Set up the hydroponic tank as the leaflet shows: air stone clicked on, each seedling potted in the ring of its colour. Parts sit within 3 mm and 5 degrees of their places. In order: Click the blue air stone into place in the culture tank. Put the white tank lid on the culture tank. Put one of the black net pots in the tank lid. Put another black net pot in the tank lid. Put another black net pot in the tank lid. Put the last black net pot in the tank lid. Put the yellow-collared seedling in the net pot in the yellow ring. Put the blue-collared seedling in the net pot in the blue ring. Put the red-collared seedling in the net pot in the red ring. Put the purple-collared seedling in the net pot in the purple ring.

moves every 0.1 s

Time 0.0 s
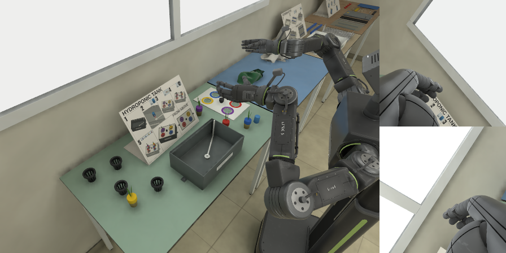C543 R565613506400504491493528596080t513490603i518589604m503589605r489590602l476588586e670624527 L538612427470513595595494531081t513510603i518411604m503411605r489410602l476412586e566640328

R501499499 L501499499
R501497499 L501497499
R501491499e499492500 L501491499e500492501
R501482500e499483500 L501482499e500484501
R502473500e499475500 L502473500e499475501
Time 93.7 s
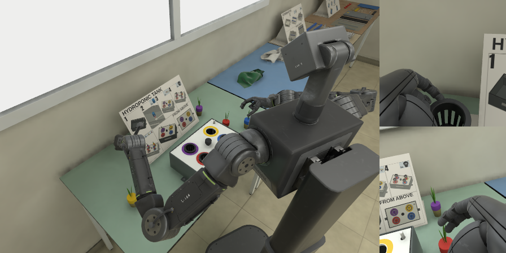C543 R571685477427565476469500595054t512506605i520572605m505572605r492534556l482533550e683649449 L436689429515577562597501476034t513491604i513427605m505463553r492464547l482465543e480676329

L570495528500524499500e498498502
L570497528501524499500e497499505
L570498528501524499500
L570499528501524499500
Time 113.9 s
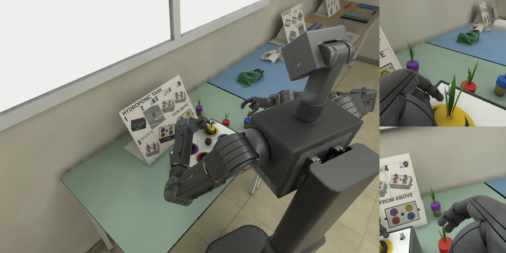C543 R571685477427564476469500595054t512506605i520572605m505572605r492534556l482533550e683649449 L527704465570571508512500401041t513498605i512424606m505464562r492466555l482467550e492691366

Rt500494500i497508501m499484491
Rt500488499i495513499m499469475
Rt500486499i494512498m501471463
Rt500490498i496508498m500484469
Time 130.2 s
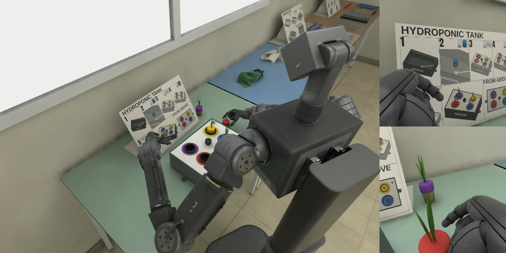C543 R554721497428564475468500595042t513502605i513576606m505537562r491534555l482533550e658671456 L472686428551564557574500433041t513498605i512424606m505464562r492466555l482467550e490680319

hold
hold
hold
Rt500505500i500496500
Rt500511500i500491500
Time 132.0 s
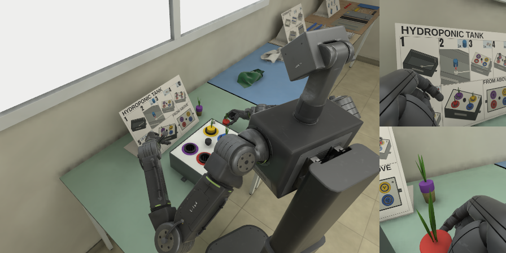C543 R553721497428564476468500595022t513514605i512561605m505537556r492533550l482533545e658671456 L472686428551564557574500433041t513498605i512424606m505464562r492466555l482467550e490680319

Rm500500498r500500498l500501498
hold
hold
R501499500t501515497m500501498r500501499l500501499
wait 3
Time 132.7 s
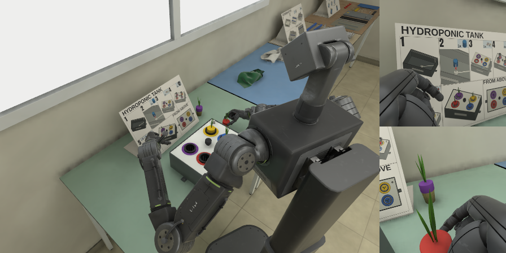C543 R553721498428564476468500595023t513514605i512561605m505538553r492534548l482535543e657671456 L472686428551564557574500433041t513498605i512424606m505464562r492466555l482467550e490680319

R501491499t501514498r500501499
R500480498
R499465495
R497453492500499500500
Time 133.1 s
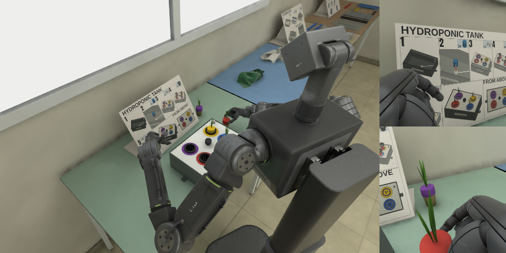C543 R553717497428564476468500595023t513514605i512561605m505538553r492535547l482535543e659670456 L472686429551564557574500433041t513498605i512424606m505464562r492466555l482467550e490680319

R496441487500497500500
R493432484500495500500e510472513
R492428479500494500500e507469515
R490427476500492500500e504469516
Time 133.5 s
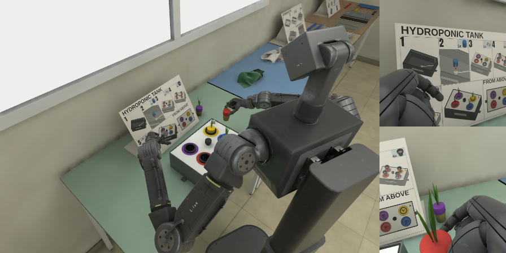C543 R551697493429565473465500594023t513514605i512561605m505538553r492535547l482535543e662663459 L472686428551564557574500433041t513498605i512424606m505464562r492466555l482467550e490680319

R488429471500491500500e500472515
R486432467500491500500e495475515
R482438459500490501500
R479446451500490501500
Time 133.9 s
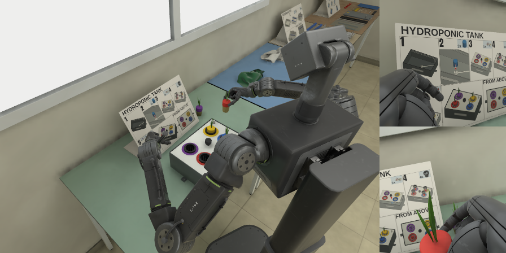C543 R547675483431565467457500590023t513514605i512561605m505538553r492535547l482535543e661655464 L472686429551564557574500433041t513498605i512424606m505464562r492466555l482467550e490680319

R476457443499490501500
R473468437500490500500t500515497r499501500
R471480433500490500500
R470491431500490500500e456513509
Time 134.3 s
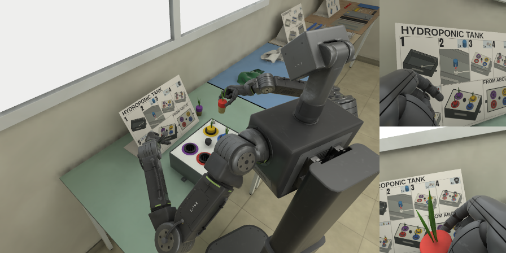C543 R538664465435565460447500585023t512514605i512561605m505538553r491536547l482535543e652655468 L472686428551564557574500433041t513498605i512424606m505464562r492466555l482467550e490680319

R470500430500490500500
R471507430500490500500
R472515431500491500500
R473524434499492500500
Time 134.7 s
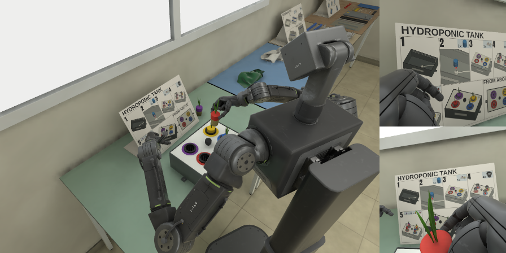C543 R528665443440565453439500579023t512514605i512561605m505538553r491536547l482535543e637662469 L472686428551564557574500433041t513498605i512424606m505464562r492466555l482467550e490680319

R476535441499493501500
R479544450500493501500e473534478
R485548462e485531478
R491547473
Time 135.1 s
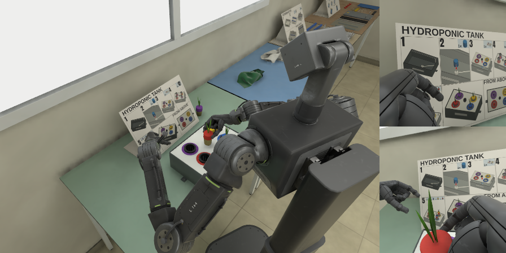C543 R521678425443565449433500574023t512514605i512561605m505538553r491536547l482535543e626673463 L471686428551564557574500433041t513498605i512424606m505464562r492466555l482467550e490680319

R496540483
R499532491
R500520496t502514497
hold
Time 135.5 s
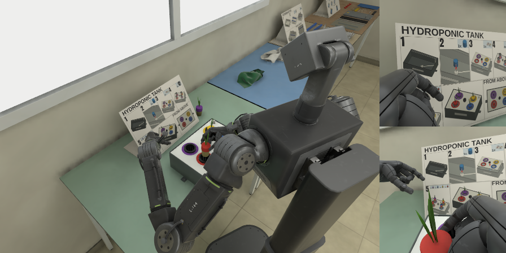C543 R519689421444565449432500574023t512514605i512561605m505538553r491536547l482535543e627679457 L472686428551564557574500433041t513498605i512424606m505464562r492466555l482467550e490680319

hold
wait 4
R502499500
hold
hold
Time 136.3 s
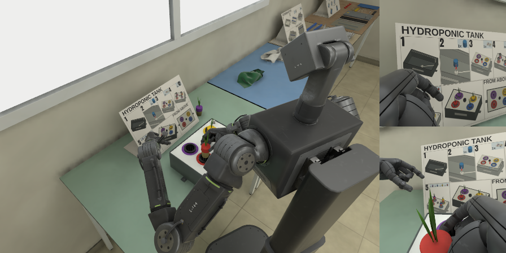C543 R519690421444565449432500574023t513514604i512561605m505538553r491536547l482535543e627679457 L471686428551564557574500433041t513498605i512424606m505464562r492466555l482467550e490680319

R502505499
R501512498
R501521498
R501527499
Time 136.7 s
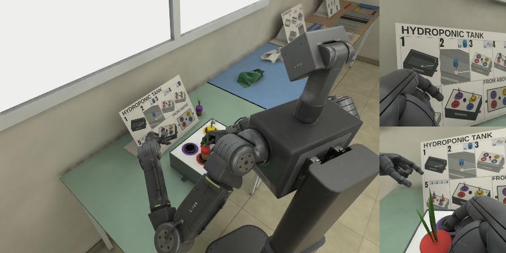C543 R519694421444564448432500574023t513514604i512561605m505538553r491536547l482535543e628681456 L471686428551564557574500433041t513498605i512424606m505464562r492466555l482467550e490680319

R502529499e507507492
R502528500500500500500
R502522500
R502515500
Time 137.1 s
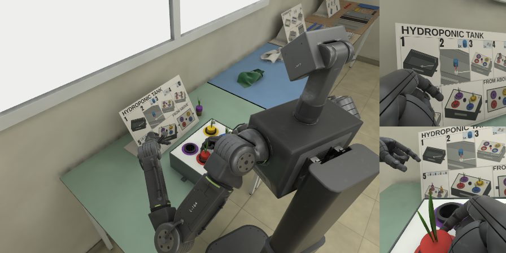C543 R519703421444564448432500574023t513514604i512561605m505538553r491536547l482535543e630683453 L471686428551564557574500433041t513498605i512424606m505464562r492466555l482467550e490680319

hold
hold
hold
hold
Rt500511498i502489498
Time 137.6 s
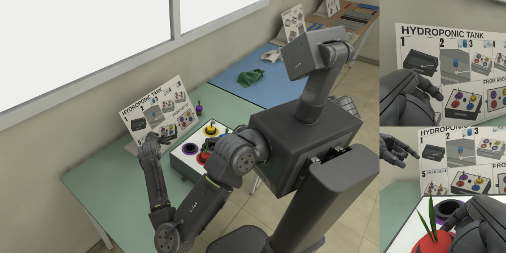C543 R519704421444565448432500574023t513514604i512561605m505538553r491536547l482535543e630684453 L471686428551564557574500433041t513498605i512424606m505464562r492466555l482467550e490680319

Rt500504500i501496500
R501500499t500499500i500501500
Rt500499500i499501500
Rt500498500i499502500
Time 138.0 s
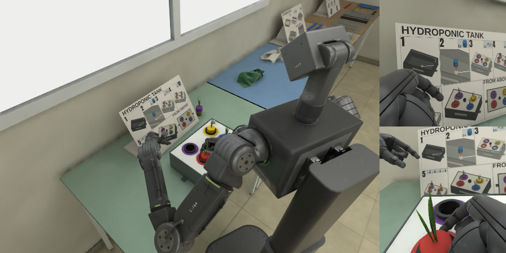C543 R519704421444565448432500574026t513512604i512563606m505538553r491536547l482535543e630684452 L471686428551564557574500433041t513498605i512424606m505464562r492466555l482467550e490680319

Rt500498500i500502500
Rt500495500i500506500m500500501r500499501l500500501
Rt500490500i500511500m500499505r500499504l500499503
Rt500492500i500510500m500498506r500499503l500499502
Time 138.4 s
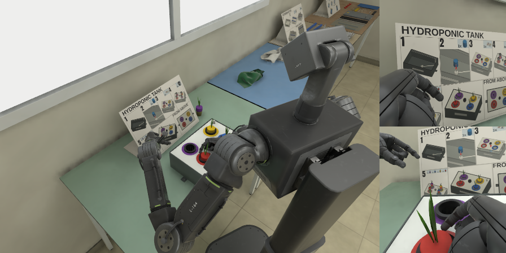C543 R519704421444565448432500574037t512505605i512572606m505537556r491535550l481534545e630684452 L471686428551564557574500433041t513498605i512424606m505464562r492466555l482467550e490680319

Rm500499506r500499505l501498503
Rm500500504l501499503
Rm500500503r500500504
Rm500500502r500500502
Rl500500502
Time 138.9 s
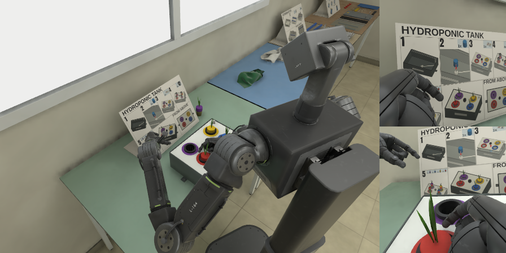C543 R519704421444565448432500574041t513502604i512576606m505536562r491534555l482533549e630684452 L471686428551564557574500433041t513498605i512424606m505464562r492466555l482467550e490680319

hold
Rr500500501
hold
R503495502
R505487507
R508474513500502500500
R509462520500504500500
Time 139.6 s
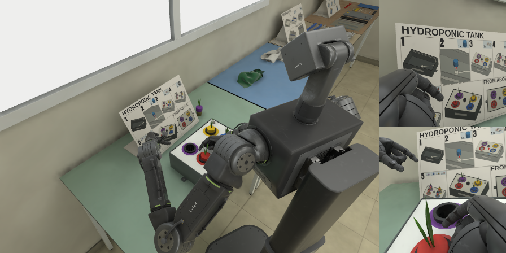C543 R520701423443565449433500574041t513502605i512576606m505536562r491534556l482533550e631682454 L471686428551564557574500433041t513498605i512424606m505464562r492466555l482467550e490680319

R510451525500509499500e501481519
R509442529500514499500e495480519
R508437532500519499500e489480518
R508436535501522498500e483480517
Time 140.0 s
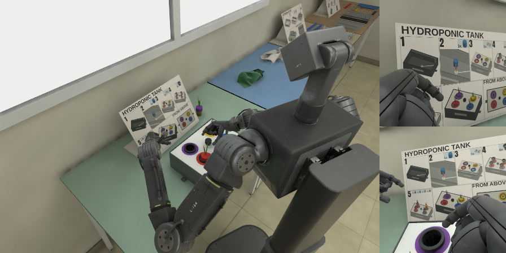C543 R522685432438565456443501582041t513502605i512576606m505536562r491534556l482533550e631676460 L471686428551564557574500433041t513498605i512424606m505464562r492466555l482467550e490680319

R508441539501524498500e481474519
R508447543501525498500e483458528
R508456549501526498500e491428540
R508464554501526498500e497406542
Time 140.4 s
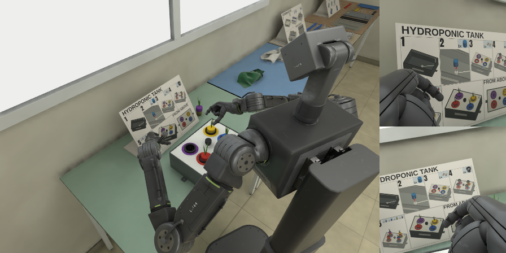C543 R524667446431567474466501594041t513502605i512576606m505536562r491534556l482533550e626664468 L471686428551564557574500433041t513498605i512424606m505464562r492466555l482467550e490680319

R509472559501527498500e503402535
R510478563501527498500e504412522
R511485565501527498500e505432512
R511492568501526498500e506451506
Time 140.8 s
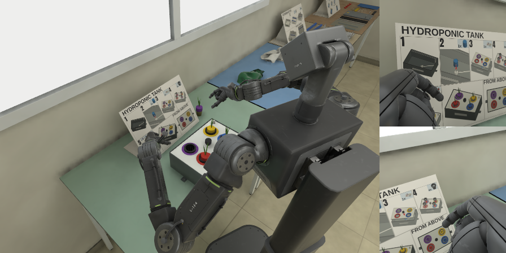C543 R527660466427569496495501600041t513502605i512576606m505536562r491534556l482533550e627636477 L471686428551564557574500433041t513498605i512424606m505464562r492466555l482467550e490680319

R511500569501525498500e502468502
R511507571501524498500e502484501
R510517570500520498500
R510526567500516498500
